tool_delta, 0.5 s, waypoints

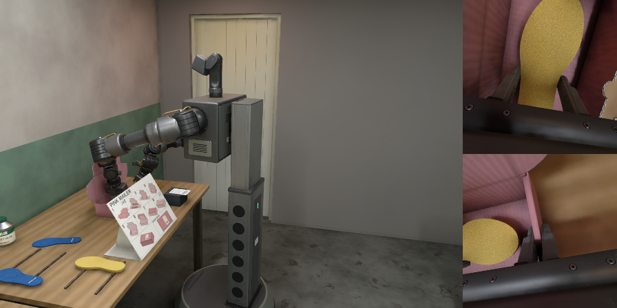R -549 771 1865, -49 86 12, 23 0 97, 8. L -593 783 1722, 7 95 29, 97 0 -24, 59. Base. Camera 816, 0 28 96, 100 -1 0

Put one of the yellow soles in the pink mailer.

R500501501500499500492 L495500514501500499513 B500500500
